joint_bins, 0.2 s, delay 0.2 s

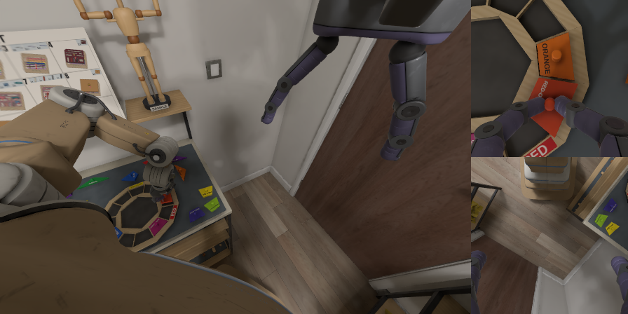R joints 150 -17 -136 55 76 99 -149, 283 24 530, 0 0 -100, 0 100 0, 126, tips 0 -74 146, 0 74 147. L joints 85 59 -126 122 -76 -36 -29, 242 468 65, 5 37 -93, 99 -11 0, 7, tips 0 12 145, 0 -11 146. Torso joints 600. Base. Camera 86 42 650, 61 33 -72, 48 -88 0

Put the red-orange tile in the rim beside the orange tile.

128 128 128 128 128 128 128 255 128 128 128 128 128 128 128 128 128 128 129 128 127 0 128 128 128 128 128 128 128 128 128 128
